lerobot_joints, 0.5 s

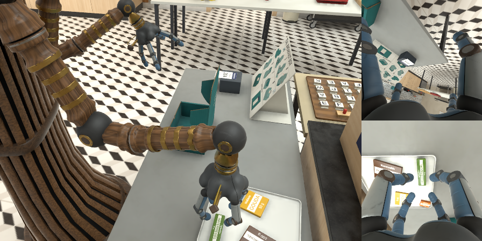R joints 7 18 17 92 -5 -109 -138, 622 -441 100, 0 0 -100, -39 92 0, 64, tips 0 -42 178, 42 0 179, 0 41 179, -42 0 179. L joints 0 -23 30 141 22 -87 -26, 446 420 212, 55 5 -83, -83 13 -54, 195, tips 0 110 179, 145 0 158, 0 -110 179, -146 0 157. Torso joints 504. Base. Camera 485 -975 841, 3 80 -60, 100 -4 0
{"right_j1.pos": 7.2, "right_j2.pos": 17.7, "right_j3.pos": 16.6, "right_j4.pos": 92.2, "right_j5.pos": -5.2, "right_j6.pos": -109.0, "right_j7.pos": -137.8, "right_grip.pos": 33, "right_thumb_x.pos": 0.0, "right_thumb_y.pos": -42.2, "right_thumb_z.pos": 178.5, "right_index_x.pos": 41.5, "right_index_y.pos": 0.0, "right_index_z.pos": 179.0, "right_middle_x.pos": 0.0, "right_middle_y.pos": 41.3, "right_middle_z.pos": 179.0, "right_ring_x.pos": -41.7, "right_ring_y.pos": 0.2, "right_ring_z.pos": 178.9, "left_j1.pos": 0.0, "left_j2.pos": -23.0, "left_j3.pos": 29.6, "left_j4.pos": 141.0, "left_j5.pos": 21.7, "left_j6.pos": -87.2, "left_j7.pos": -25.7, "left_grip.pos": 100, "left_thumb_x.pos": 0.0, "left_thumb_y.pos": 110.2, "left_thumb_z.pos": 179.0, "left_index_x.pos": 145.4, "left_index_y.pos": 0.2, "left_index_z.pos": 158.1, "left_middle_x.pos": 0.4, "left_middle_y.pos": -109.9, "left_middle_z.pos": 179.1, "left_ring_x.pos": -145.9, "left_ring_y.pos": 0.1, "left_ring_z.pos": 157.4, "t1.pos": 503.6, "forward.pos": 0.0, "left.pos": 0.0, "turn_left.pos": 0.0}

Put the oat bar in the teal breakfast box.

{"right_j1.pos": 8.6, "right_j2.pos": 16.7, "right_j3.pos": 16.4, "right_j4.pos": 88.0, "right_j5.pos": -4.6, "right_j6.pos": -104.0, "right_j7.pos": -141.0, "right_grip.pos": 33, "right_thumb_x.pos": 0.0, "right_thumb_y.pos": -42.6, "right_thumb_z.pos": 178.8, "right_index_x.pos": 41.5, "right_index_y.pos": 0.0, "right_index_z.pos": 179.2, "right_middle_x.pos": 0.0, "right_middle_y.pos": 41.7, "right_middle_z.pos": 179.1, "right_ring_x.pos": -42.2, "right_ring_y.pos": 0.2, "right_ring_z.pos": 179.0, "left_j1.pos": 0.0, "left_j2.pos": -23.0, "left_j3.pos": 29.6, "left_j4.pos": 141.0, "left_j5.pos": 21.7, "left_j6.pos": -87.2, "left_j7.pos": -25.7, "left_grip.pos": 86, "left_thumb_x.pos": 0.0, "left_thumb_y.pos": 93.7, "left_thumb_z.pos": 178.3, "left_index_x.pos": 145.2, "left_index_y.pos": 0.2, "left_index_z.pos": 157.8, "left_middle_x.pos": 0.4, "left_middle_y.pos": -91.4, "left_middle_z.pos": 178.5, "left_ring_x.pos": -146.2, "left_ring_y.pos": 0.1, "left_ring_z.pos": 157.1, "t1.pos": 503.5, "forward.pos": -0.1, "left.pos": 0.1, "turn_left.pos": 0.0}
